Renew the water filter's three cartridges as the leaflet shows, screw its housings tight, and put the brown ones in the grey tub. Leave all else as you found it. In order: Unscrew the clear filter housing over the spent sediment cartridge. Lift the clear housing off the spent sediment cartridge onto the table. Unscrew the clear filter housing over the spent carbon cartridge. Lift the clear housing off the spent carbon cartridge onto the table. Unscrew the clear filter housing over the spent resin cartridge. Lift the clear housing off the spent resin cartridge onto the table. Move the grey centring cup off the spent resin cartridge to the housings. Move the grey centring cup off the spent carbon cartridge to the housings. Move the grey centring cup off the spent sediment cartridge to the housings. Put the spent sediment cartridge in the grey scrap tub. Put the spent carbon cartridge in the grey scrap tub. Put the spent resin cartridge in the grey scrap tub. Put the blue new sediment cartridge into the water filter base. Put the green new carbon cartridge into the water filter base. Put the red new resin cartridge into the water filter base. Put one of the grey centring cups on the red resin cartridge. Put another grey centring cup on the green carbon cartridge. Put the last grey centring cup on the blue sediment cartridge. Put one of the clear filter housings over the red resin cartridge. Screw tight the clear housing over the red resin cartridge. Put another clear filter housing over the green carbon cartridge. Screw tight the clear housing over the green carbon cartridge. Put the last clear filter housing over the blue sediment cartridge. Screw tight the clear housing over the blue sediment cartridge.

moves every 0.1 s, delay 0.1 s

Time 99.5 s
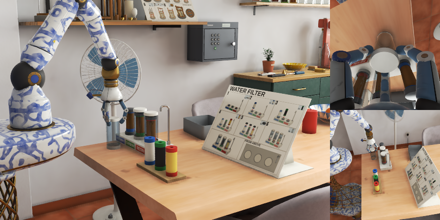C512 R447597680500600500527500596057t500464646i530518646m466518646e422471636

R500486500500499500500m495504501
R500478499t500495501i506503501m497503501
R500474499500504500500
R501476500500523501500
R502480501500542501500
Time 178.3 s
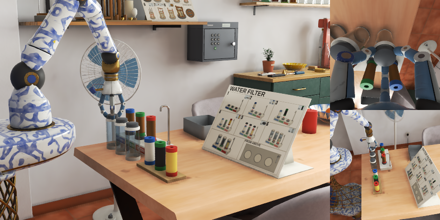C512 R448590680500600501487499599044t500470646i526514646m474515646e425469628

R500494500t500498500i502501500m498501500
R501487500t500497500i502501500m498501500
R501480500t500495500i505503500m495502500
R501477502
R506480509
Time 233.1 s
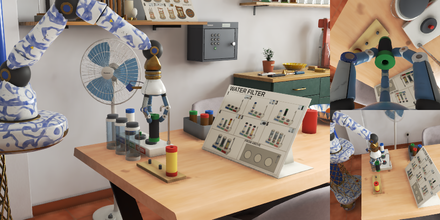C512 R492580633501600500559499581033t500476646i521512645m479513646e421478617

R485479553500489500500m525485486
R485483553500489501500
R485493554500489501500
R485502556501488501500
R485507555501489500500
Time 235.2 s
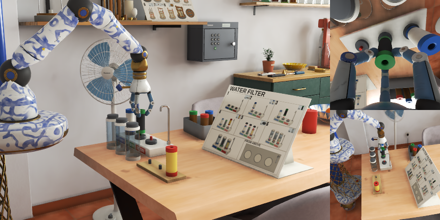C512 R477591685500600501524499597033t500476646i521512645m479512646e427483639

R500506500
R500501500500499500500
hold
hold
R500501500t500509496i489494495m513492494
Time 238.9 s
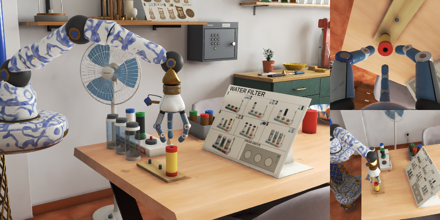C512 R510590589500600500582500557050t500467646i529516647m472516647e434500601

R500520501
R500522501
R499520501
R499516500
R500512500
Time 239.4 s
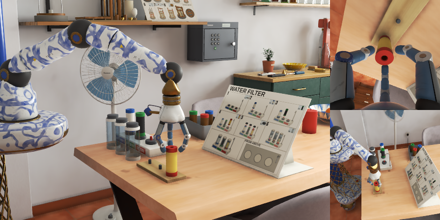C512 R510600590500600500582500557050t500467646i529516647m472516647e436504600

R500506500
R500501500
hold
hold
Rt500502500i497499500m502499500
Rt500504500i495497500m504497500
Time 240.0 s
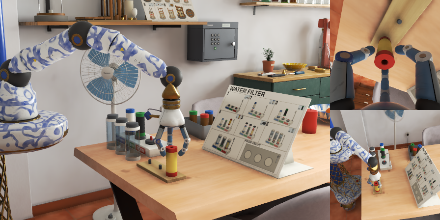C512 R510602590500600500582500557049t500468646i528516647m472516647e436505600

Rt500504500
Rt500504500i495497500m504497500
R500500500500499500500t500504500i495498500m504498500
R500498500t500504500m504498500
R500492501500499500500t500505498i492496497m507496497
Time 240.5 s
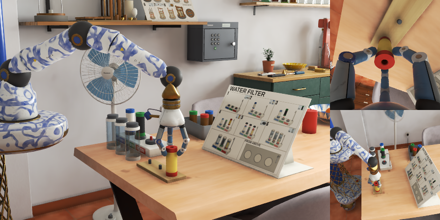C512 R510602590500600500581500558038t500473647i522513647m476513647e436505600

R499484502t500517493i478487488m522488489
R497476509500497500500t500526487i467480477m533481478
R495470518500495500500t500523488i471482480m530483481
R492465530500493500500t500522489i473483482m528485483
R490463541500492500500t500521490i474484484m527486484
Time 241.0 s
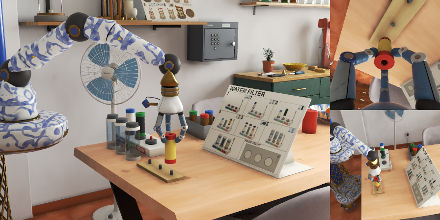C512 R508588598501600500577499564033t500475646i520512646m478512646e432495604

R488463547500491500500t500520491i475484484
R488463548500491501500
R488463548500491501500
R487463549500491501500
R487463549501491501500
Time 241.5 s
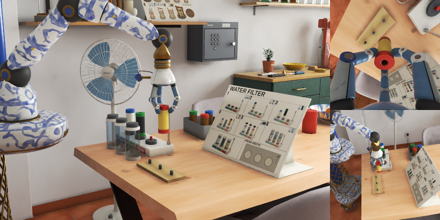C512 R501568624501600499565500576033t500475646i520512646m478512646e423480616

R488464548501491501500
R488464548500491501500
R488465548500491500500
R489472545501492500500e494494513
R490484540501493501500e498498510
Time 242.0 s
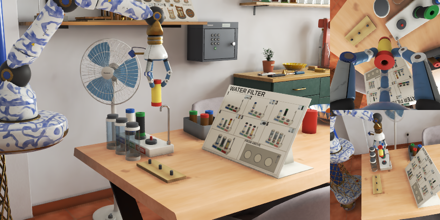C512 R494549650501600500551499586033t500475646i520512646m478512646e417473625

R492507533500494501500
R493530528500493500500
R494546524501492500500i476483484m527487484
R495553519501492500500
R497553512500493500500
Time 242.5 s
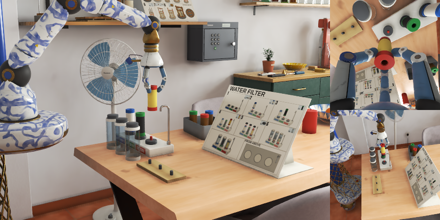C512 R490566665500600500539500592033t500475646i520512646m478512646e422477630

R498549505500495500500
R499539502
R500527500
R499514500
Rt500521490i474483483m527486484
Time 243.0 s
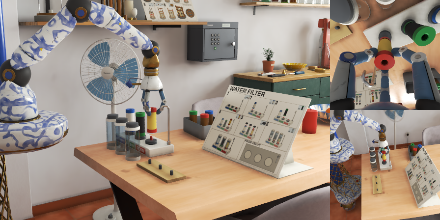C512 R490585667500600500535500594033t500475646i521512646m479512646e428483631

R500499499
hold
hold
hold
R499506500
R498512500
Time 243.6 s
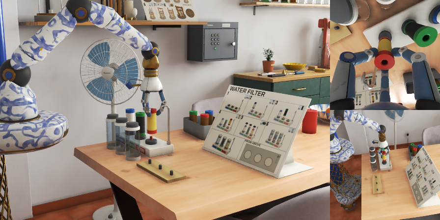C512 R490585667500600500535500594033t500475646i521512646m479512646e428483631

R498513501
R498511501
R499510500
R500510500
R500506500
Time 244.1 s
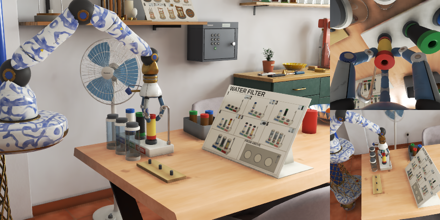C512 R489592667500600500535500594033t500475646i521512646m479512646e430485632

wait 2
Rt500516493i480486489m521489489
Rt500506498i493495497m508496497
R500501500500499500500t500499500i501500500m499500500
R500500499t500499500i501501500m499501500
R500495499t500499500i501501500m499501500
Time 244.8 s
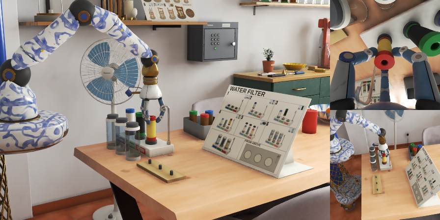C512 R489592667500600500534500594037t500473646i522513646m477513646e430485632

R500486500t500498500i501501500m499501500
R500472500t500494500i506503500m496503500
R500461500t500491500i509505500m492505500
R500455500
R499454499
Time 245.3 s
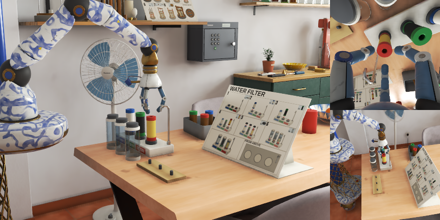C512 R489576667501600500534500594053t500465646i530517646m470517646e424479631

R495466494500501500500
R491481487500503500500
R485498478500505501500
R479511470500506501500
R473522462500507501500e483489483
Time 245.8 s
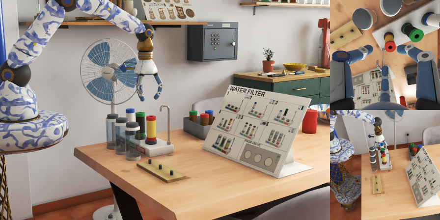C512 R483569658501600500540499592057t500463646i532518646m468518646e415472627

R471527460500508500500e485491483
R476526467500507500500
R483521478500505501500
R492512489499503501500
R497504496
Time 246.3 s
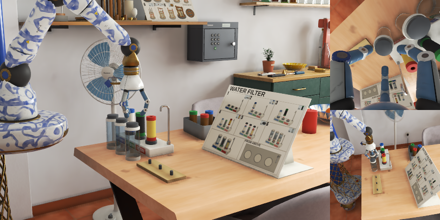C512 R472581643500600500550500587057t500463646i532518646m468518646e410469621

hold
R500499500500500500500
R501501500
R501511501
R502521501
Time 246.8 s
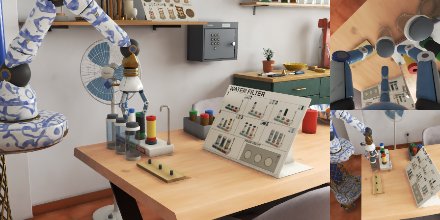C512 R472583643500600500550500587057t500463646i532518646m468518646e411470621

R502521501
R500515500
R499507500
hold
hold
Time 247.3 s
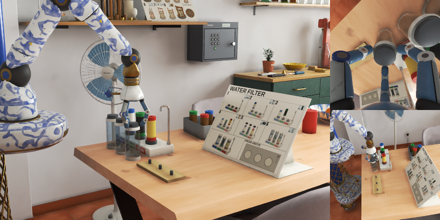C512 R472590643500600500550500587057t500463646i532518646m468518646e416472621

Rt500502500i498499500m502499500
Rt500507500i496498500m507496500
Rt500509500m508496500
R500500500500499500500t500504500i496498500m504498500
Rt500504500i496498500m503498500
R500498500t500499500i499499500m499500500
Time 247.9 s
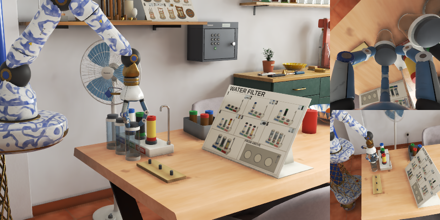C512 R472590643500600500549500587045t500470646i528516647m474515646e416472621

R500492500t500504499i495497498m505497498
R501485500500499500500t500508497i490494496m512493496
R503480504500498500500t500512496i485492494m516491494
R507477510500497500500i486492495
R512477517500496501500
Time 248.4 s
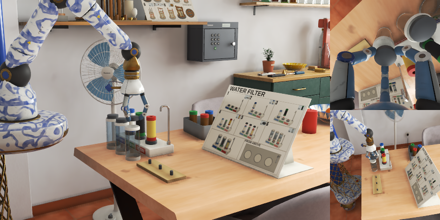C512 R474581645501600500547500588042t500472646i526515646m476514646e412470622

R518478524500496501500
R523480531500495500500
R525482535500494500500
R523488532501495500500
R519497526501496499500
